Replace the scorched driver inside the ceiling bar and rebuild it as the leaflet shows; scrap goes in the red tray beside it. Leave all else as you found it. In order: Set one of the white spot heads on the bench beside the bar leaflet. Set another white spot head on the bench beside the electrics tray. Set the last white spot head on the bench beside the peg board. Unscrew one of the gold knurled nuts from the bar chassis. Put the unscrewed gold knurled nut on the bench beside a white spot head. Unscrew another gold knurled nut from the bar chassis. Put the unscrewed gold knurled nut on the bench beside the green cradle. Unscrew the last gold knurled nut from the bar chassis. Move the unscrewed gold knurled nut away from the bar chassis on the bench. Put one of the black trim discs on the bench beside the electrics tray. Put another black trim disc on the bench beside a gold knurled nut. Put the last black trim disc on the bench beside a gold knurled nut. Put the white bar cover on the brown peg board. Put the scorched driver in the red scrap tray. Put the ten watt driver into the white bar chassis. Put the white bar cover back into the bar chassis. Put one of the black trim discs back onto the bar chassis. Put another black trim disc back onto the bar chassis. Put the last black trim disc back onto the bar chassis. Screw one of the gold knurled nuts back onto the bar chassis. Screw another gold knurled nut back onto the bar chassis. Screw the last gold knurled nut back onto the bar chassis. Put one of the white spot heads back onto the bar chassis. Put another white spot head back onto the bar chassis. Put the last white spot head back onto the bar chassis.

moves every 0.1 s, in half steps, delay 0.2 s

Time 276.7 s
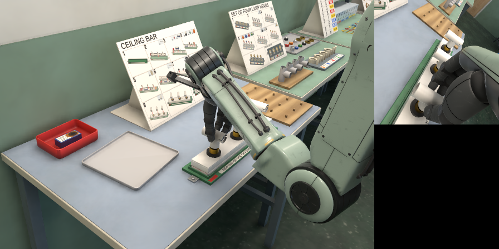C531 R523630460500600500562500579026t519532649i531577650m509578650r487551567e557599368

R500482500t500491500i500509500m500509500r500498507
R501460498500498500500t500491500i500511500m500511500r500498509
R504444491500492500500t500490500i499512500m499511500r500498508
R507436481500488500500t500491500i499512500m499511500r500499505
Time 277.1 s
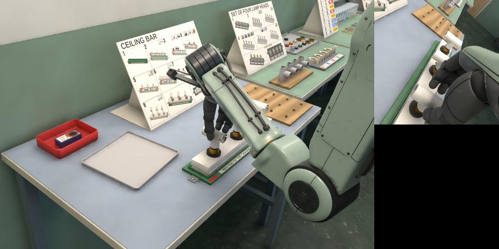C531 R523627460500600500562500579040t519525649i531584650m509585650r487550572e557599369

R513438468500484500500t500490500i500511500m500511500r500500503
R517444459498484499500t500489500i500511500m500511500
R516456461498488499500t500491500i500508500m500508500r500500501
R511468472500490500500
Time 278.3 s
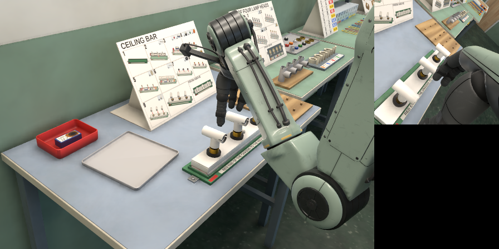C531 R527608450500600500548500588079t519507649i531605650m508605650r487548579e560600365

hold
hold
hold
hold
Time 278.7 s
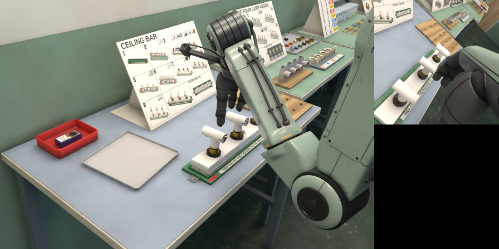C531 R527608450500600500548500588079t519507649i531605650m508605650r487548579e560600365

done
